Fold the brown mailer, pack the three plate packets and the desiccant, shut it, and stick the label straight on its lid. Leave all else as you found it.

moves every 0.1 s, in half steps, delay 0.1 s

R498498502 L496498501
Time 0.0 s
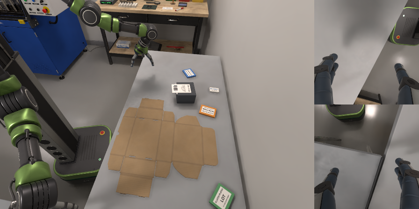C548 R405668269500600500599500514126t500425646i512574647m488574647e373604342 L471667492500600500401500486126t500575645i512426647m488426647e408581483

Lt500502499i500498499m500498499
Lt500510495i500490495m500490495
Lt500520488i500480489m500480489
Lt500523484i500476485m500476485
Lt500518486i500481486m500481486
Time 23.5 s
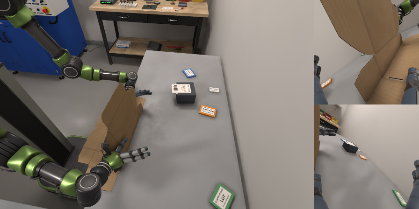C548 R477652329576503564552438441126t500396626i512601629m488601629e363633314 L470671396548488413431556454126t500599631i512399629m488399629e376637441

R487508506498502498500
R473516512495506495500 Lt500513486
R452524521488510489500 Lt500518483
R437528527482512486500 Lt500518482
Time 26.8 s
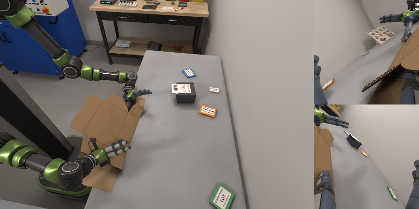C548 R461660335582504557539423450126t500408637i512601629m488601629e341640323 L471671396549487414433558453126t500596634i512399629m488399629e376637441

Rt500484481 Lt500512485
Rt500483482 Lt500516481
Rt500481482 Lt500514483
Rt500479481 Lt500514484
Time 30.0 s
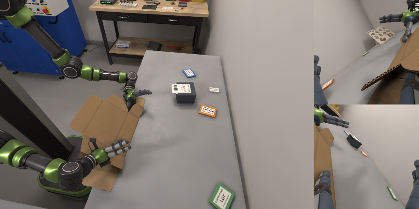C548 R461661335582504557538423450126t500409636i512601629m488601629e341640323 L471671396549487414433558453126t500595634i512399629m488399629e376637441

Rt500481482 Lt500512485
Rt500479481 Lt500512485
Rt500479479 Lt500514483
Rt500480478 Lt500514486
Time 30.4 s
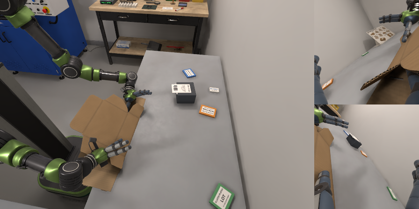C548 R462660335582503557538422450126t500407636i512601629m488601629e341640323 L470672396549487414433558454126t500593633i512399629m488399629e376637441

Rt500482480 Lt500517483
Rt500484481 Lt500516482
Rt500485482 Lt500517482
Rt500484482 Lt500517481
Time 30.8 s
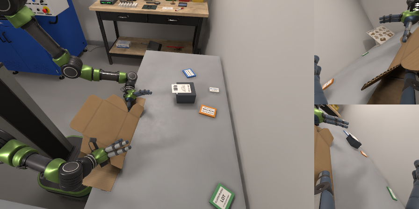C548 R461661335582503557538423450126t500409637i512601629m488601629e341640323 L471671396549487414433558453126t500596634i512399629m488399629e376637441

Lt500515483
Rt500482482 Lt500513484
Rt500479481 Lt500513484
Rt500478479 Lt500516482
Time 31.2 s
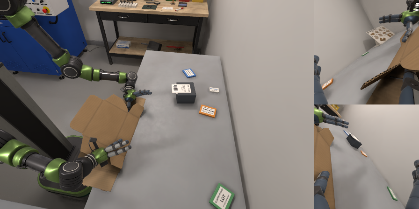C548 R462660335582504557538422450126t500408636i512601629m488601629e341640323 L471672396549487414433558454126t500594635i512399629m488399629e376637441

Rt500480478 Lt500514484
Rt500482480 Lt500514484
R492514503t500484481 Lt500514484
R498506500501498504500t500485482 Lt500513484
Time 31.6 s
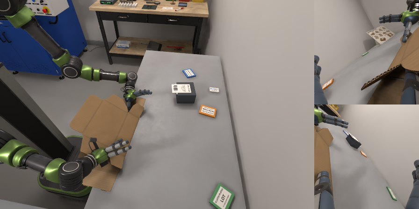C548 R462660335582503557538422449126t500407635i512601629m488601629e341640323 L471671396549487414433558454126t500595634i512399629m488399629e376637441

R509492495505498505500t500484482 Lt500513484
R528478486513496508500t500484482 Lt500514484
R541472478520496511500t500486483 Lt500515485
R552466469524494513500t500488487 Lt500517482
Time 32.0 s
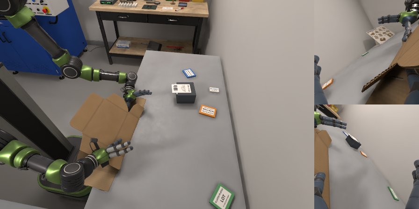C548 R464659334581503558541426447126t500404632i512601629m488601629e343640322 L471672396549487414433558454126t500595633i512399629m488399629e376637441

R554466465524494515500t500489487 Lt500517481
R548466463520496513500t500496494 Lt500517482
R540468464514496512500t500496495
R530472470509498509500t500498497 Lt500515482
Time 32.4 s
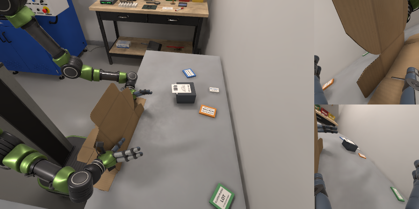C548 R472654329580502560547436439126t500395626i512601629m488601629e355637317 L471671396549487414433558453126t500597633i512399629m488399629e376637441

R527474472507498507500t500501500 Lt500514483
R523482477 Lt500513484
R521484479t500497498 Lt500513484
R522488481504500499500t500496497 Lt500513484
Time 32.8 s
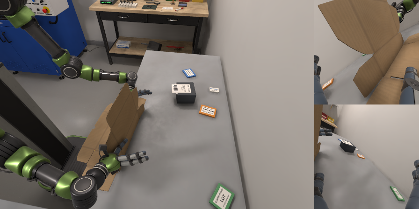C548 R476650325579502561550440437126t500401630i512601629m488601629e361634313 L471672396549487414433558453126t500594635i512399629m488399629e376637441

R520490483 Lt500514484
R520492483 Lt500514483
R520492483502500498500 Lt500514485
R520494483502500498500 Lt500516484
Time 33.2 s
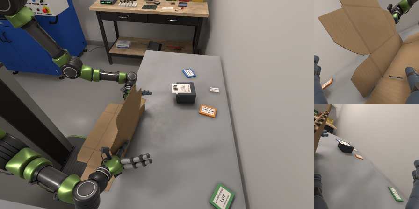C548 R479648322579501561550441436126t500397627i512601629m488601629e365632311 L471672396549487414433558454126t500594633i512399629m488399629e376637441

R522496483503500496500 Lt500517482
R524502485503500494500 Lt500517481
R526506484503502492500 Lt500515483
R524506487503502492500 Lt500513485
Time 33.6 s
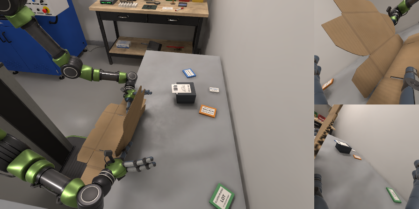C548 R483648319579498562549441436126t500397627i512601629m488601629e369630309 L471671396549487414433558453126t500595634i512399629m488399629e376637441

R519506489 Lt500512485
R511504494501500496500 Lt500514483
Lt500515485
Lt500516483
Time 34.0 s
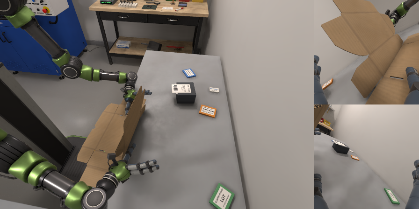C548 R486649318579494561546440435126t500397627i512601629m488601629e372628307 L471672396549487414433558454126t500595634i512399629m488399629e376637441

Lt500516482
Lt500516482
Lt500512486
Lt500515484
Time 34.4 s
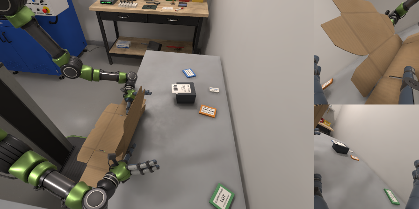C548 R486649318579494561546440435126t500397627i512601629m488601629e373627307 L470672396548488413433558454126t500593636i512399629m488399629e376637441

Lt500515482
R502502500 Lt500515484
Lt500516483
R502502500 Lt500515482
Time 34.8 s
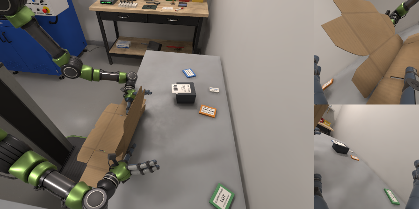C548 R486649318579494561546440435126t500397627i512601629m488601629e373627307 L471672396549487414433558454126t500595634i512399629m488399629e376637441

Lt500516482
Lt500516482
Lt500517481
Lt500518480
Lt500517480
Lt500518480
Lt500518480
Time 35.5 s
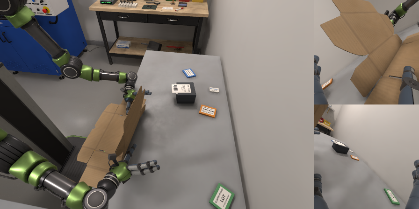C548 R486649317579494561546440435126t500397627i512601629m488601629e373627307 L470672396548488413432558454126t500592637i512399629m488399629e376637441

Lt500518480
Lt500518480
Lt500518480
R497500496 L498508500t500518480
R490498485497498496500 L494500501t500518480
R478496469493498493500 L490488499507496489500t500518480
R458492441490498487500 L482472498506496485500t500518480
R440490417488498485500 L475458495505496479500t500517481
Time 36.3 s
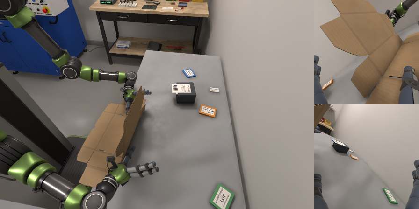C548 R485649315578494562545438436126t500397627i512601629m488601629e373627306 L470671396549488414434559454126t500593636i512399629m488399629e375637441

R426488403487502482500 L471450494504494469500t500513485
R417490408489504481500 L470452490503492461500t500508491
R402494434491508481500 L470458488504490455500t500502498
R391498468495510478500 L470464488504490453500t500502498
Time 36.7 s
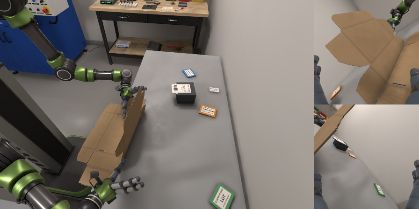C548 R474647300578490561539430440126t500397627i512601629m488601629e366630303 L466664394549483415446570454126t500600629i512399629m488399629e366640439

R377502504497512478500 L466468488504490451500
R375502533499512476500 L462472489502490451500
R387504564499512476500 L458478487504492451500
R403506590497510478500 L458482487504494453500
